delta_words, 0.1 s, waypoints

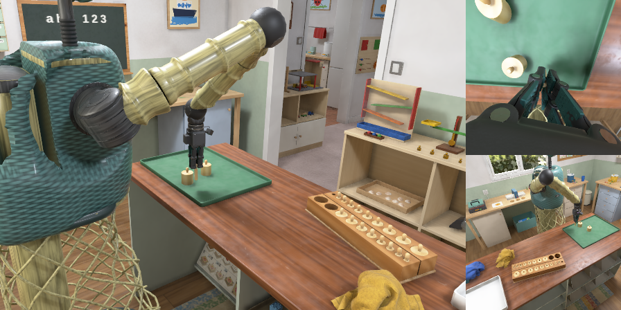R -131 605 1465, 0 100 -1, 43 -1 -90, 6. Base. Camera 727, 1 36 93, 100 -3 0

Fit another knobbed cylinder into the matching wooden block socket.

R right 20 up 13 near 7 tipaway 0 close 6 B500500499
